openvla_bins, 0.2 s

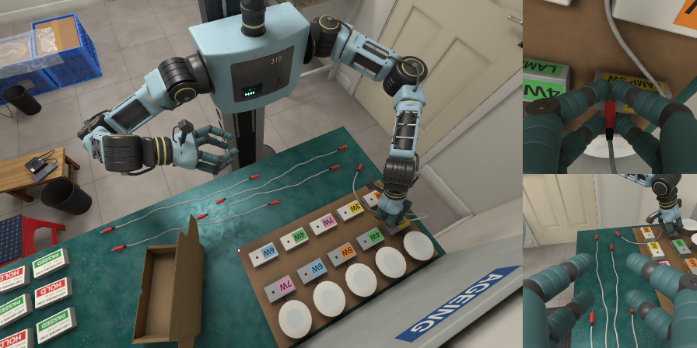R -81 -61 592, 86 -9 51, 34 84 -42, 27, tips 19 -21 131, 19 22 131, -19 22 131, -19 -21 131. L 414 146 790, 25 69 68, 77 -57 29, 0, tips 19 7 130, 19 -6 130, -19 -11 132, -19 11 132. Base. Camera 816, 2 -47 -88

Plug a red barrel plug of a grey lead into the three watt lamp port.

128 128 128 128 128 128 63 128 128 128 128 128 128 128 128 128 128 128 128 128 127 124 128 123 123 6 128 134 129 128 121 129 128 120 130 128 136 130 128 128 128
